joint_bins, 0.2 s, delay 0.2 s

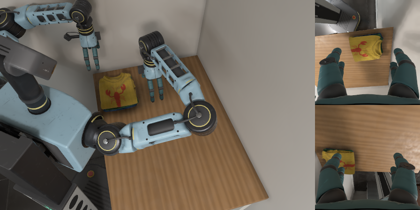R joints 129 64 -106 121 -66 98 16, 377 -233 271, 0 0 -100, -76 -65 0, 112, tips 19 -66 131, 19 66 131, -19 66 131, -19 -66 131. L joints 110 28 -85 101 -69 101 106, 412 61 291, 0 0 -100, 86 51 0, 112, tips 19 67 131, 19 -66 131, -19 -66 131, -19 66 131. Torso joints 666. Base. Camera -197 -494 1033, 53 22 -82, 39 -92 1

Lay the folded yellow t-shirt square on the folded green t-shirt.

done
